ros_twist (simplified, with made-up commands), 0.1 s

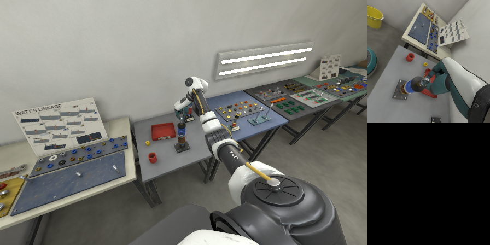R 558 -342 305, 0 -1 -100, 40 92 -1, 0, tips 16 37 124, 16 56 125, 7 44 65, -9 41 57, -21 41 52. Base. Head -32 43. Camera 64 -50 807, 62 -39 -68, -53 -85 0

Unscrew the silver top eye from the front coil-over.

twist: {linear: {x: 0.000, y: 0.000, z: 0.000}, angular: {x: 0.00, y: 0.01, z: 0.40}}
gripper: {position: 0.000}
thumb: {thumb_x: 0.000, thumb_y: 0.000, thumb_z: 0.000}
index: {index_x: 0.000, index_y: 0.000, index_z: 0.000}
middle: {middle_x: 0.000, middle_y: 0.000, middle_z: 0.000}
ring: {ring_x: 0.000, ring_y: 0.000, ring_z: 0.000}
little: {little_x: 0.000, little_y: 0.000, little_z: 0.000}
cmd_vel: {linear: {x: 0.000, y: 0.000}, angular: {z: 0.00}}
head: {pan: 0.00, tilt: 0.00}
